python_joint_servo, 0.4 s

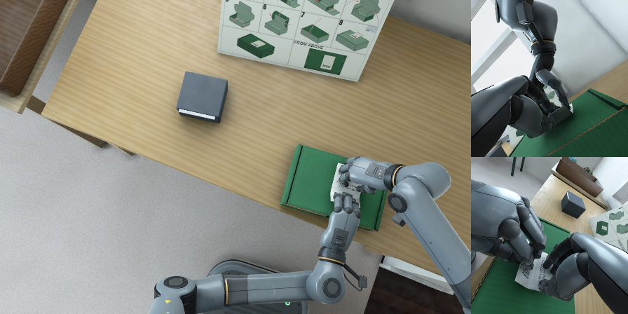R joints 48 46 -56 91 86 -61 -32, 563 -94 855, -12 -6 -99, 24 97 -9, 18, tips 17 29 123, 25 64 124, 6 63 124, -14 65 121. L joints 19 10 -70 83 -64 -71 100, 513 -86 864, 70 1 -71, -71 -3 -70, 0, tips 16 -40 123, 24 -51 125, 6 -53 124, -13 -51 120. Torso joints 685. Base. Camera 381 167 1888, 15 5 -99, 30 -95 0
right.servo_j([0.830, 0.806, -0.982, 1.591, 1.505, -1.057, -0.551])
right.gripper.move(0.018)
right.move_thumb(0.017, 0.029, 0.123)
right.move_index(0.025, 0.064, 0.124)
right.move_middle(0.006, 0.063, 0.124)
right.move_ring(-0.014, 0.065, 0.121)
left.servo_j([0.323, 0.182, -1.228, 1.442, -1.117, -1.243, 1.737])
left.gripper.move(0.000)
left.move_thumb(0.016, -0.040, 0.123)
left.move_index(0.024, -0.051, 0.125)
left.move_middle(0.006, -0.053, 0.124)
left.move_ring(-0.013, -0.051, 0.120)
torso.move(0.685)
base.move(0.000, 0.000, 0.000)

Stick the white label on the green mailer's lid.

right.servo_j([0.830, 0.800, -0.986, 1.576, 1.505, -1.058, -0.559])
right.gripper.move(0.022)
right.move_index(0.025, 0.065, 0.125)
right.move_middle(0.006, 0.068, 0.126)
right.move_ring(-0.015, 0.065, 0.121)
left.servo_j([0.323, 0.182, -1.226, 1.449, -1.114, -1.245, 1.729])
left.move_thumb(0.016, -0.038, 0.123)
left.move_index(0.024, -0.052, 0.125)
left.move_middle(0.006, -0.054, 0.125)
left.move_ring(-0.013, -0.052, 0.120)
